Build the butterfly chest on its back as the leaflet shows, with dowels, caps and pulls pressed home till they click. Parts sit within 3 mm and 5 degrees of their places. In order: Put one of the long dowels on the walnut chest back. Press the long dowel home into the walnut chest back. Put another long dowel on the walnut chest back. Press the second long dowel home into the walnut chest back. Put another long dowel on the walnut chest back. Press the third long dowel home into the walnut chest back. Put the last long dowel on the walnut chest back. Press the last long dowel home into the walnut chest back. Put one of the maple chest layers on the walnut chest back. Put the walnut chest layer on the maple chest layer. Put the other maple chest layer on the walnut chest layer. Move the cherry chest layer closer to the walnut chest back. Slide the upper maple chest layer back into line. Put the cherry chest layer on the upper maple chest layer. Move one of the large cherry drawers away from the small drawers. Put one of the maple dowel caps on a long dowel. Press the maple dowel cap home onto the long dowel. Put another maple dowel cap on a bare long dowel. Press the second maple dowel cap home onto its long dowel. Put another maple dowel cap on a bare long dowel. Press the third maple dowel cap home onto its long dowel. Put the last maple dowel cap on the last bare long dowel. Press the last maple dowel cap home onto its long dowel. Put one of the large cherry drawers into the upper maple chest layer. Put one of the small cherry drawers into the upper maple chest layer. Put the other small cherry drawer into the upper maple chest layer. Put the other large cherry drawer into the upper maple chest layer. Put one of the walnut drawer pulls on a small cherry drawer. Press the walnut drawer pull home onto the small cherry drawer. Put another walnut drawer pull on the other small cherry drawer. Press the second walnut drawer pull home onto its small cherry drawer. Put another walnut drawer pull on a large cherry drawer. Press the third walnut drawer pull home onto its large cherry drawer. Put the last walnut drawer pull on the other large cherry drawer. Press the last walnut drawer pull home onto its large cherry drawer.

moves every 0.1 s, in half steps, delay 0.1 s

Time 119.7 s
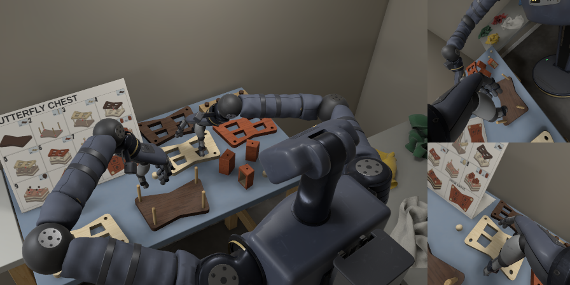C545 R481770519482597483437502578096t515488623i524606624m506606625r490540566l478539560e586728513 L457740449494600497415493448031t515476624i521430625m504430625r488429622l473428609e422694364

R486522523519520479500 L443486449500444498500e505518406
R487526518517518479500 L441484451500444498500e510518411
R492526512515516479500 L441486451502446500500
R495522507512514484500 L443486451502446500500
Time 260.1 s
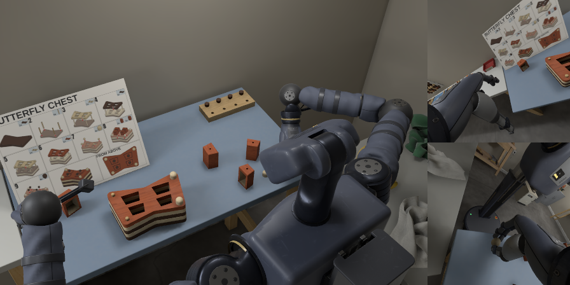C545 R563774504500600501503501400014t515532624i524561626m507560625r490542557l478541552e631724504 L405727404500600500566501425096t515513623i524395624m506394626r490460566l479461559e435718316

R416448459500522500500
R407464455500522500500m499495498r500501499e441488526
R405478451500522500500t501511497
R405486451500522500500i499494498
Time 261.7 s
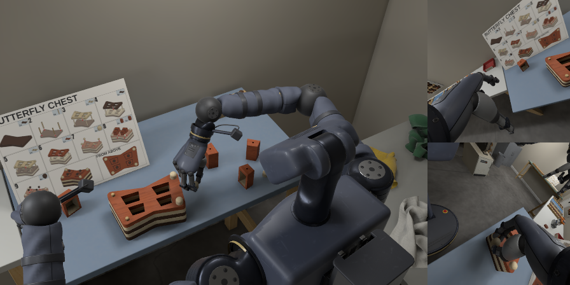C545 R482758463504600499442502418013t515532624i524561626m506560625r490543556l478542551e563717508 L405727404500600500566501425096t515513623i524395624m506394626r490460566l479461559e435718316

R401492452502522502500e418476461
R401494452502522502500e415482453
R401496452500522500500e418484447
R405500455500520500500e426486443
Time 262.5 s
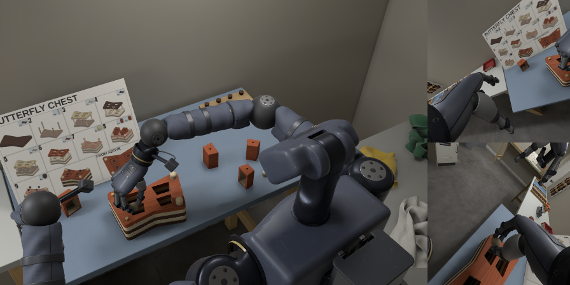C545 R443758443504600498421502439013t515532624i524561626m506560625r490543556l478542551e532713487 L404728404500600500566501425096t515513623i524395624m506394626r490460566l479461559e435718316

R489514496
hold
hold
R500500502i498493498m500496499
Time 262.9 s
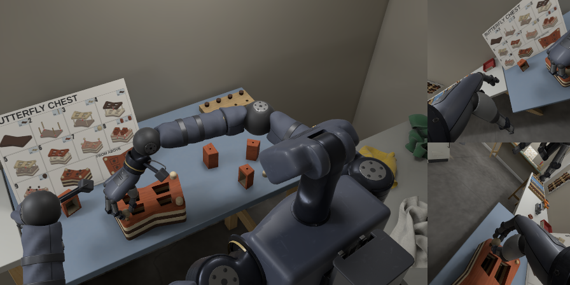C545 R440761442503600499419502442013t515532624i524561626m506560625r490543556l478542551e531713486 L405727404500600500566501425096t515513623i524395624m506394626r490460566l479461559e435718316

hold
hold
hold
R500508502498500498500
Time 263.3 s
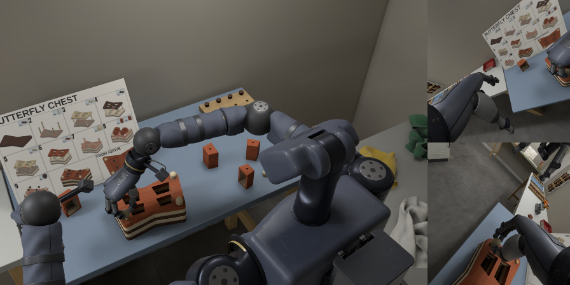C545 R440761442503600499419502442013t515532624i523561626m506560626r490543556l478542551e531713486 L405727404500600500566501425096t515513623i524395624m506394626r490460566l479461559e435718316

R500516502495500497500
R500518502
R500516502
R500514502
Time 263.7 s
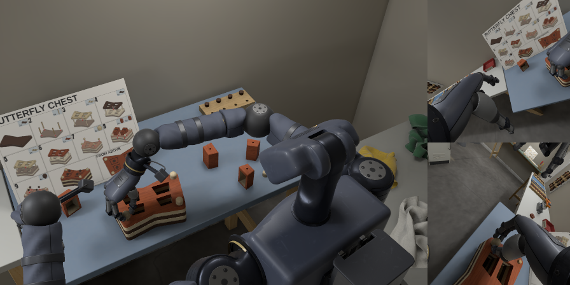C545 R440764442505600497419502441013t515532624i523561626m506560626r490543556l478542551e531716486 L405727404500600500566501425096t515513623i524395624m506394626r490460566l479461559e435718316

R502512500
hold
hold
R500500500
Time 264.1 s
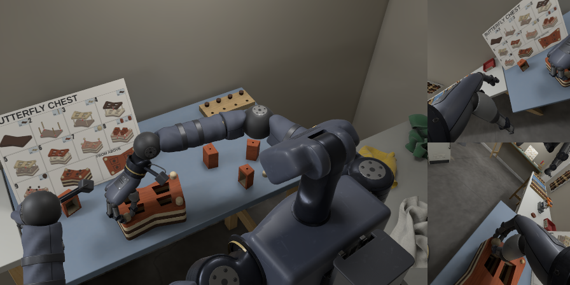C545 R440766443505600497419502442013t515532624i523561626m506560626r490543556l478542551e531717486 L405727404500600500566501425096t515513623i524395624m506394626r490460566l479461559e435718316

hold
hold
R500502500t500505499i500496499m500498499
Rt500501500i500500501m500499500
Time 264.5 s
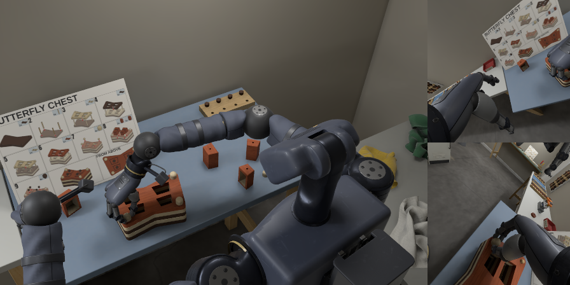C545 R440766443505600497419502442014t515532624i524561626m506560626r490543556l478542551e531717486 L405727404500600500566501425096t515513623i524395624m506394626r490460566l479461559e435718316

Rt500499500i500502500m500502500
R500496500t500498500i499503500m500503500
R500480500503500504500t500497499i500504499m500504499e505478503
R500468498505500507500t500492500i500508500m500508500r500499502l500499501
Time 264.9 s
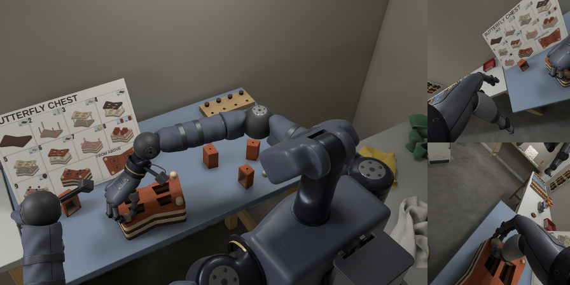C545 R440765443504600498419502442019t515529624i523564626m506563625r490543556l478542551e531716486 L405728404500600500566500425096t515513623i524395624m506394626r490460566l479461559e435718316

R490472491505500507500t500493500m500508500r500497503l500500503
R479484483t500496500i500504500r500498506l500499504
R474496480r500499504
R479508483l501498505
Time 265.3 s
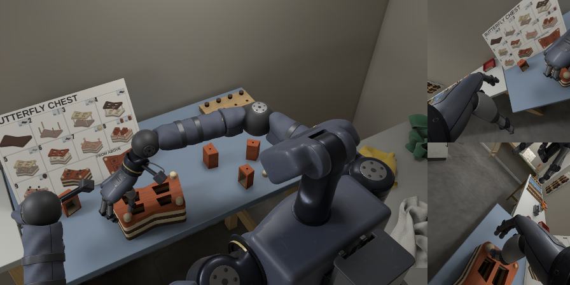C545 R436761440500600500419500442032t515523624i523570626m506571625r490540561l478541555e528713483 L405727404500600500566501425096t515513623i524395624m506394626r490460566l479461559e435718316

R488514492r500500502l501498503
R498518498r500500502l501499503
R500524502r500500502
R500530502r500500502
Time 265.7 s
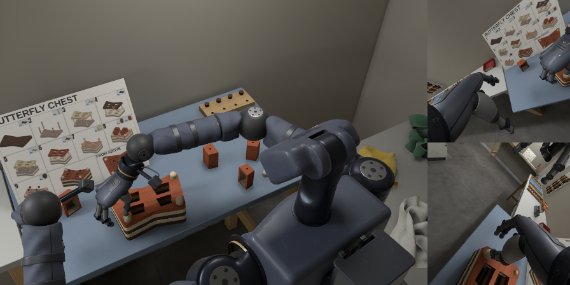C545 R435762438500600500419500442033t515523624i523570626m506571625r490540564l479539559e527714481 L405727404499600501566501425096t515513623i524395624m506394626r490460566l479461559e435718316

Rr500500502l500500501
R498530502
Rt501500501
hold
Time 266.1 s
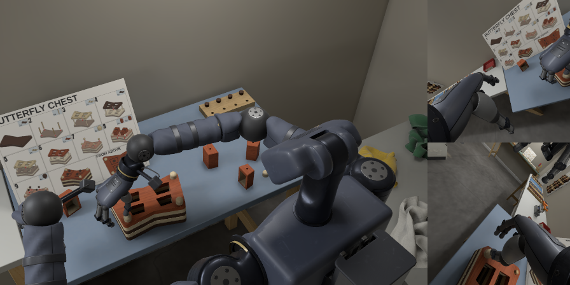C545 R435762438501600501419501442032t515523624i523570626m506571625r490540566l478539560e527714481 L405727404499600501566501425096t515513623i524395624m506394626r490460566l479461559e435718316

hold
R498502502t501500502 Lt500490502i500511501m500508500
R501476504498500502500 L499502506t500486502i500514501m500512500
R514456512497508505500e523468527 L522508521500504500500t500486501i500513500m500511500
R536448524498516502500t500500499 L553512536500510500500t500491500i500511500m500511500
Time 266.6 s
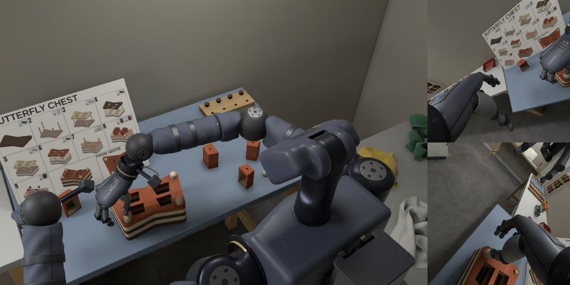C545 R435759439501600500418501442032t515523625i523570626m506571625r490540566l478539560e528711483 L405728404500600501566500425083t515503624i524407626m506403626r490460566l479461559e435718317

R565456540500522500500 L579518550498514500500i500512500m500512500
R585466551500526500500 L589522560498514500500i500512500m500512500
R591474558498528500500e593456570 L588526565500514500500t500498498i500512500m500512500
R593480560498528500500e597456561 L588526565502516500500t500491500i500505500m500512500
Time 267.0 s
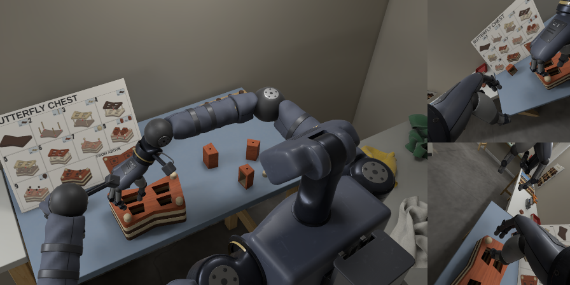C545 R449751448500600500410500457032t515523624i523570626m506571625r490540566l478539560e544702496 L422732416499600500558500419062t515496625i524421625m506418626r490460566l479461559e431714322

R595482559500528500500e598462551 L589526560502516498500t500489500i500505500m500506500
R597484557500528498500e598468542 L589526560500516498500t500489500i500503500m500505500
R595484559500530498500 L589526562500516500500t500489500
R593486562500530498500 L590526564500516500500t500496499i500504499m500505499r500500499e475458581
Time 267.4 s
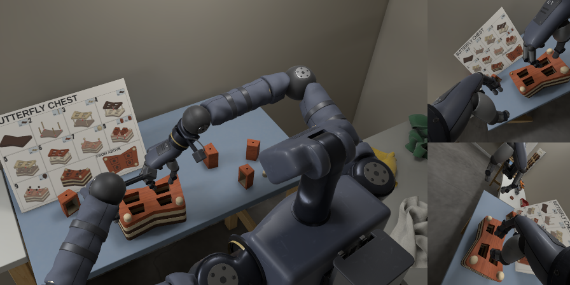C545 R470747460499600500403499478032t515523624i523570626m506571625r490540566l478539560e566694506 L441738429500600500548500412042t515484625i524428626m506427626r490460566l479461559e425708335

R593486560500528498500 L589526562500516500500t500498500i500501500m500501500r499500500
R595484559500528498500 L587524563500516500500t500496499i500502499m500502499r500500499
R595484559502528498500e607488509 L589526562500516498500t501486498i499505499m500505498r500500498l500500498
R593484560502528498500e608488500 L589526562502516500500t500497500i500501500m500501500r501500500l501500500
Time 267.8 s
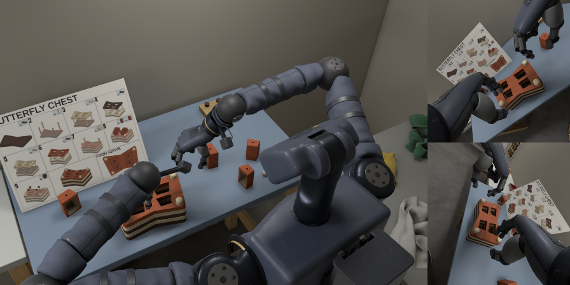C545 R490743473499600499400499499032t515523624i523570626m506571625r490540566l478539560e590692510 L460743443500600499537500407033t515478624i524431625m506430625r490460566l479461559e421699357

R593484560500530498500 L587526561502514500500t500502501i500497501m500497501r500500501l500500501
R595484559500530500500 L587526561500514500500
R595484559500528500500 L587524563500516500500l500500501e522486620
R593484560500528498500 L589526562502516500500e531490616
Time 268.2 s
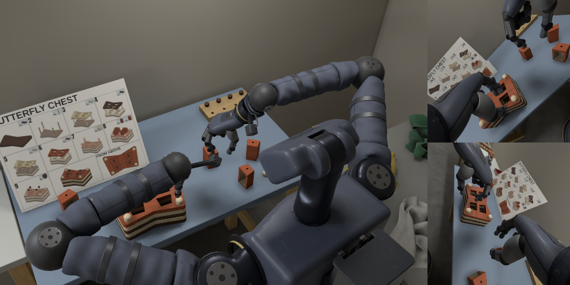C545 R510740486499600500402499521032t515523624i523570626m506571625r490540566l478539560e614694508 L479749456500600499527499404033t515477624i523429625m506429625r490460566l478461559e424695383

R593484560500528498500 L589526562502516500500t500501500e537496611
R593484558500528498500 L587526561500516498500e544500606
R593486558500528498500 L587524561500516500500
R593486560502530498500 L589526562502516500500
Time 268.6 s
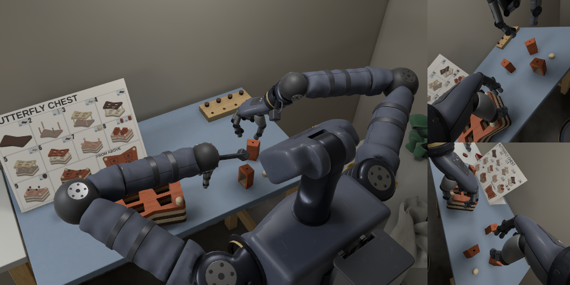C545 R531737499499600499409500541032t515523624i523570626m506571625r490540566l478539560e635700501 L498755469500600499515499401034t515478625i523429625m506428625r490460566l479461560e434695407

R593484560502530498500 L589526562502516500500
R593482560500528500500 L587526561502514500500e562518581
R593484560500528500500 L585524561502514500500e567516574
R595484557500530498500 L587524563500516500500e568520568
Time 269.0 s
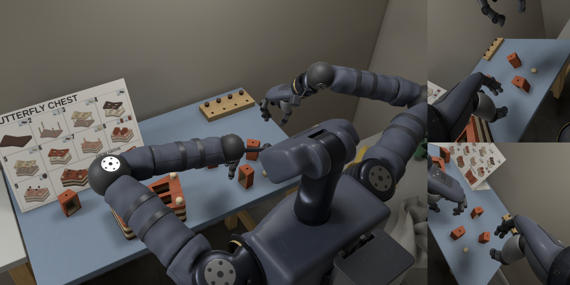C545 R551733512499600499420500560032t515523624i523570626m506571625r490540566l478539560e650709491 L517760483499600500504500400034t515478625i523429625m506428625r490460566l479461560e447699425

R593484560502530498500 L587524563500516500500e573522563
R593484560502528500500 L585528561502516498500e568542556
R593484560500528500500 L576540552502514498500e554580546
R591484558500528498500 L562550542502514500500e547606537
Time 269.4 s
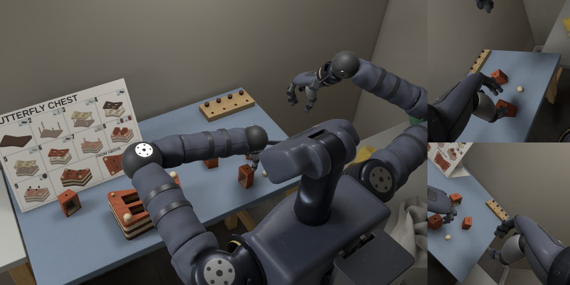C545 R572730525499600500435500576032t515523624i523570626m506571625r490540566l478539560e658715482 L536766496500600499491499400034t515478625i523429625m506428625r490460566l479461560e462709438

R580486552500526498500 L535556527502512500500e529600517
R563488540502522498500 L514554512502508500500e511578502
R536492522 L503534504e502544498
R511496506502504500500
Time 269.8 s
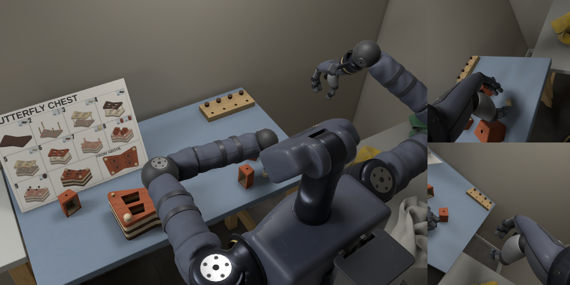C545 R588728535500600500449500586032t515523624i523570626m506571625r490540566l478539560e661719479 L543778501500600500484500401034t515478625i523429625m506428625r490460566l479461560e467725440

hold
R498500498500500500500
hold
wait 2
L498512500e499526496
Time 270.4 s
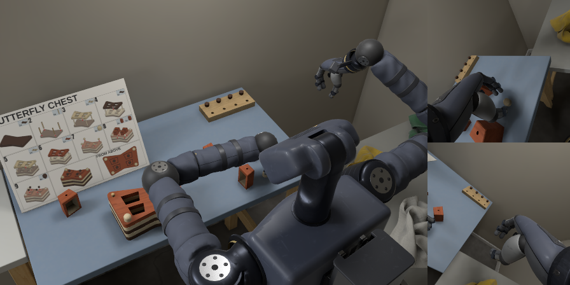C545 R588727535500600500450500587032t515523624i523570626m506571625r490540566l478539560e661719479 L543778501500600500484500401034t515478625i523429625m506428625r490460566l479461560e467725440

L496526501e501544494
R500500500 L498532500e501538494
L498528500e501524496
L500524500500502500500e501522496
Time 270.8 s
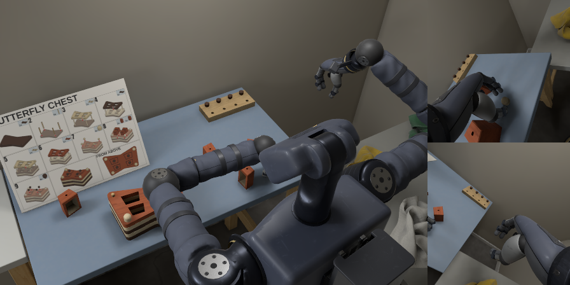C545 R588727535500600500450500586032t515523624i523570626m506571625r490540566l478539560e661718478 L543783502500600500484500401034t515478625i523429625m506428625r490460566l479461560e467733439

L500520498e501524496
Le502516498
hold
hold
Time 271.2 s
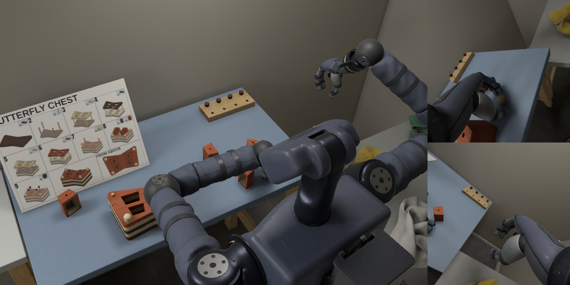C545 R588727535500600500450500586032t515523624i523570626m506571625r490540566l478539560e661719479 L543787501500600500483500401034t515478625i523429625m506428625r490460566l479461560e467736438

L500500500
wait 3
Lt500494500i500505500m500505500
hold
Li500505500m500505500
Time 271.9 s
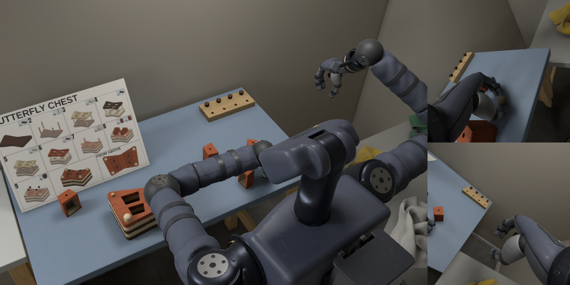C545 R588727535500600500450500586032t515523624i523570626m506571625r490540566l478539560e661719479 L543787501500600500483500401027t515474625i523432625m506432625r490460566l479461560e467736438

Lt500495500i500505500m500505500
Lt500496500i500505500m500505500
Lt500496500i500505500m500505500
Lt500495500i500506500m500505500
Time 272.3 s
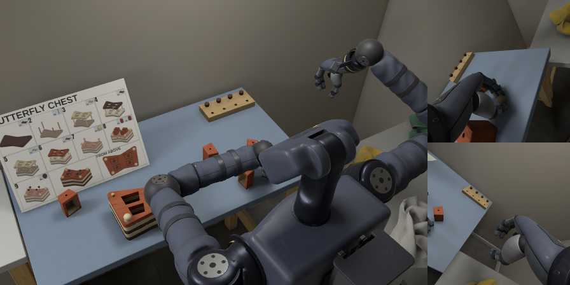C545 R588727535500600500450500586032t515523624i523570626m506571625r490540566l478539560e661719479 L543787501500600500483500401017t515469625i524438626m506438625r490460566l479461560e467736438

Lt500500499i500501500m500505500
Lt500496499i500502499m500501499
Lt501491497i499504498m500502498r500500498l500500498
Lt501489497m500502498r500500497l501500497
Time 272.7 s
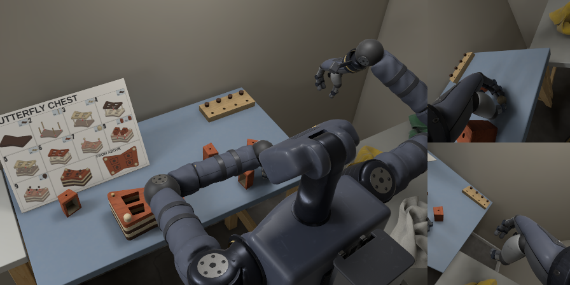C545 R588727535500600500450500587032t515523624i523570626m506571625r490540566l478539560e661719479 L543787501500600500483500401015t515469624i524439625m506439625r490460566l479461559e467736438

Lm500504499r500500497
Li499505499r500500497l501499497
Lm500504498r500500497
Lr500500497l500500498
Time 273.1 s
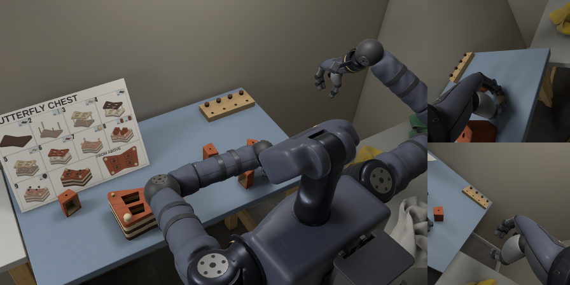C545 R588727535500600500450500587032t515523624i523570626m506571625r490540566l478539560e661719479 L543787501500600500483500401014t515468624i524439626m507439625r490460562l479460555e467736438

Li499506498r500500497l500500498
Ll500500498
L500494500t500491498m499504499r500499497l500499498
L500482500l500499498
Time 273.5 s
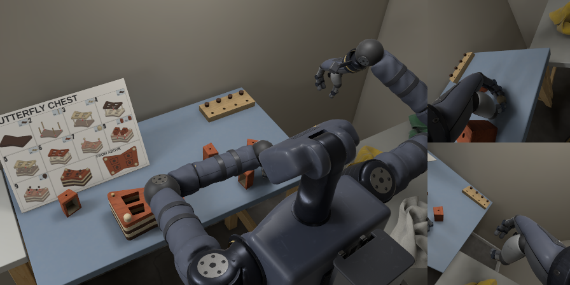C545 R588727535500600500450500587032t515523624i523570626m506571625r490540566l478539560e661719479 L543786501500600500483500401013t515468624i524439625m506439625r490460559l479460553e467736438

L500466498
L495450497m500504498r500499499l500499499
L485434494
L466418489e466448491
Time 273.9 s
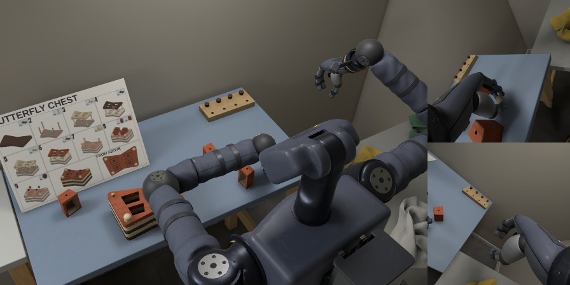C545 R588727535500600500450500586032t515523624i523570626m506571625r490540566l478539560e661719479 L541776501500600500483500401012t515467624i524440625m506440625r490459557l478459551e465731439

L444420483r499499499e452440482
L427432476e436450466
L412452470
L403468467
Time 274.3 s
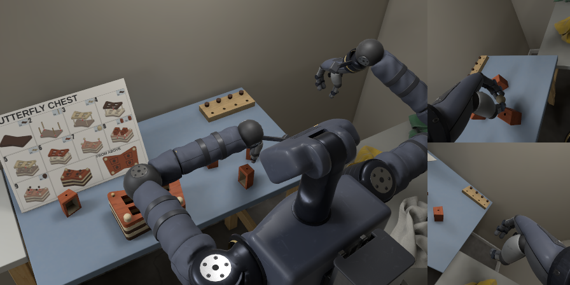C545 R588728535500600500450500587032t515523624i523570626m506571625r490540566l478539560e661719479 L527761496500600501484501401012t515467624i524440625m506440625r490458556l478459551e452721432

L399480468498500500500
L399490468
L399494466e435498426
L399496466e438498419
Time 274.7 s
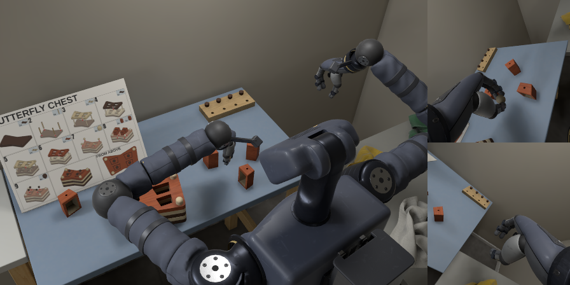C545 R588727535500600500450500586032t515523624i523570626m506571625r490540566l478539560e661719479 L505758489500600500484500401012t515467624i524440625m506440625r490458556l478458551e436721416

L397494466e446500418
L397496466e454500418
L397496466e460500417
L399494468e466498418
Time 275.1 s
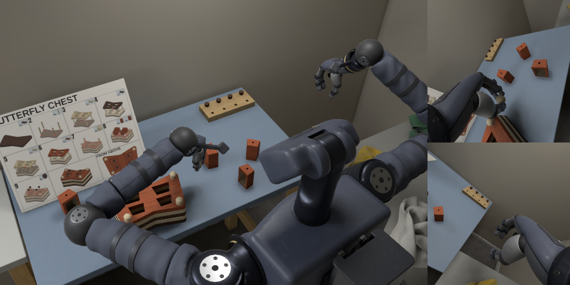C545 R588727535500600500450500587032t515523624i523570626m506571625r490540566l478539560e661719479 L483757482500600500484500401012t515467624i524440625m506440625r490458556l478458551e426721398

L399494468
L397494466
L397494466500500502500
L399496466
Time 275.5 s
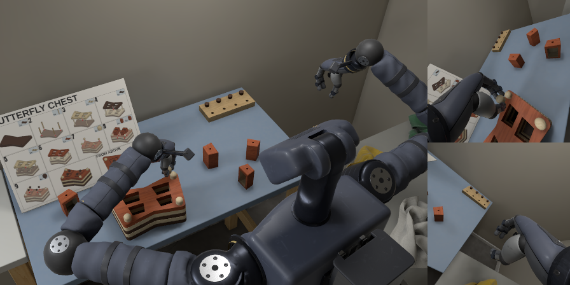C545 R588727535500600500450500586032t515523624i523570626m506571625r490540566l478539560e661719479 L461756475499600500483500401012t515467624i524440625m506440625r490458556l478458551e420721380

L399498468
L399500468e494494438
L401502468
L406506469
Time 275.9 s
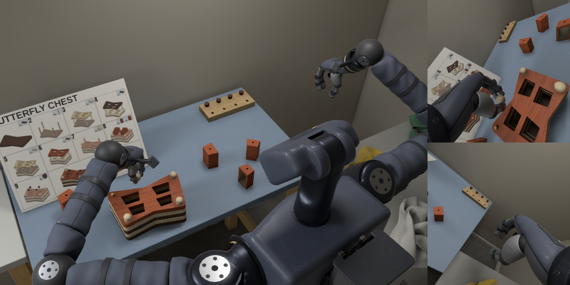C545 R588727535500600500450500586032t515523624i523570626m506571625r490540566l478539560e660719479 L439756468499600500483500401012t515467624i524440625m506440625r490458556l478458551e419721367

L423516474
L444528483
L468526491
L489514496
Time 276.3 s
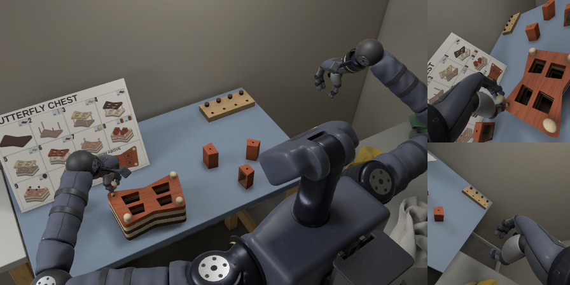C545 R588727535500600500450500586032t515523624i523570626m506571625r490540566l478539560e660719479 L426761464499600500483500401012t515467624i524440625m506440625r490458556l478459551e419723362

hold
hold
hold
hold
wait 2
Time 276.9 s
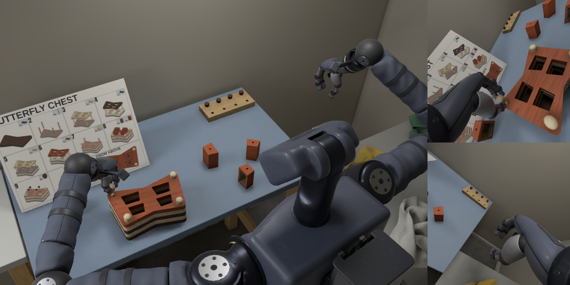C545 R588727535500600500450500586032t515523624i523570626m506571625r490540566l478539560e660719479 L426761463499600500483500401012t515467624i524440625m506440625r490458556l478458551e419723361

L501508496t501491497i499506498m501503499r500499499
L503518491502498498500
L501520494
L500516498502500498500
L500514500
